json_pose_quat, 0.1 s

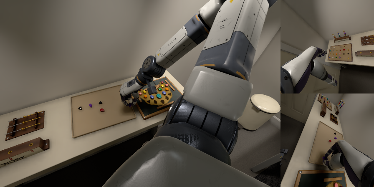R 350 -401 65, 0 0 -100, 82 58 0, 3, tips 15 34 124, 16 59 126, 7 43 71, -10 40 63, -21 39 58. L 568 262 377, 0 0 -100, -100 0 0, 96, tips 15 12 123, 21 -106 124, 4 -106 125, -13 -107 122, -28 -104 102. Head -59 46. Camera 91 -69 567, 36 -60 -72, -86 -51 0
{"right": {"position": [0.350, -0.401, 0.065], "rotation": [0.002, 0.460, 0.888, 0.001], "gripper": 0.003, "thumb": [0.015, 0.034, 0.124], "index": [0.016, 0.059, 0.126], "middle": [0.007, 0.043, 0.071], "ring": [-0.010, 0.040, 0.063], "little": [-0.021, 0.039, 0.058]}, "left": {"position": [0.568, 0.262, 0.377], "rotation": [0.001, 0.707, -0.707, 0.000], "gripper": 0.096, "thumb": [0.015, 0.012, 0.123], "index": [0.021, -0.106, 0.124], "middle": [0.004, -0.106, 0.125], "ring": [-0.013, -0.107, 0.122], "little": [-0.028, -0.104, 0.102]}, "head": [-1.030, 0.802]}

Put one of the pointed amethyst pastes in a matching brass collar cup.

{"right": {"position": [0.309, -0.453, 0.065], "rotation": [-0.003, 0.401, 0.916, 0.000], "gripper": 0.000, "thumb": [0.015, 0.036, 0.123], "index": [0.016, 0.057, 0.125], "middle": [0.007, 0.044, 0.071]}, "left": {"rotation": [0.000, 0.707, -0.707, 0.000]}, "head": [-1.027, 0.802]}
